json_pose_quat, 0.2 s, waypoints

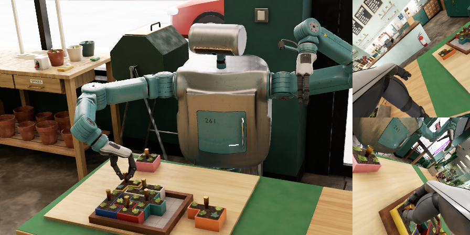R 531 -293 88, 6 11 -99, -18 98 10, 7, tips 15 33 124, 23 55 125, 6 55 125. L 383 299 344, 1 0 -100, -100 -1 -1, 96, tips 15 12 123, 21 -106 124, 4 -106 125. Base. Camera 1916 227 861, -91 -21 -36, -21 98 -6
{"right": {"position": [0.531, -0.293, 0.088], "rotation": [0.037, -0.090, 0.994, 0.054], "gripper": 0.007, "thumb": [0.015, 0.033, 0.124], "index": [0.023, 0.055, 0.125], "middle": [0.006, 0.055, 0.125]}, "left": {"position": [0.383, 0.299, 0.344], "rotation": [0.002, -0.711, 0.704, -0.004], "gripper": 0.096, "thumb": [0.015, 0.012, 0.123], "index": [0.021, -0.106, 0.124], "middle": [0.004, -0.106, 0.125]}, "base": [0.000, 0.000, 0.000]}

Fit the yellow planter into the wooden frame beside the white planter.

{"right": {"position": [0.531, -0.293, 0.085], "rotation": [0.037, -0.089, 0.994, 0.054], "gripper": 0.000, "thumb": [0.019, 0.051, 0.119], "index": [0.020, 0.041, 0.119], "middle": [0.006, 0.050, 0.122]}}
